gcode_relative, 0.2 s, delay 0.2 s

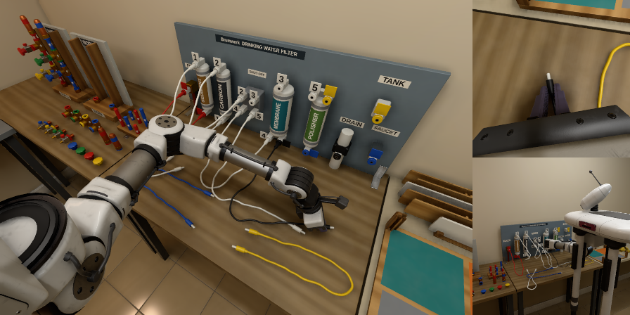R 711 -314 17, 20 -42 -89, -90 -44 1, 13. Base. Camera 294 -296 684, 57 39 -72, 54 -84 -4

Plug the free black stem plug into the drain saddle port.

G91 G1 X0.7 Y0.3 Z15.8 A-0.3 B-0.1 C1.7 S0.4
